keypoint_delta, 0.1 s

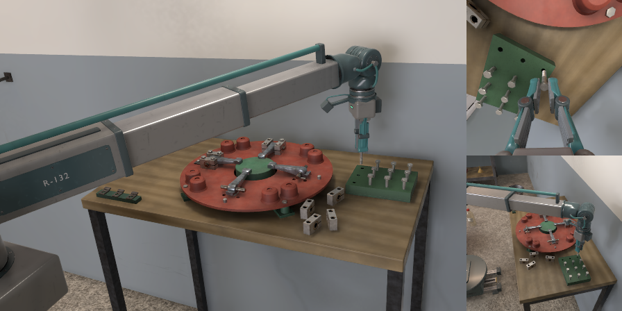R 293 551 1233, 0 100 0, -7 0 100, 12. Camera 1468, -4 41 91, 100 9 0

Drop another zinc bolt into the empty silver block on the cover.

R462465523501500511496500487
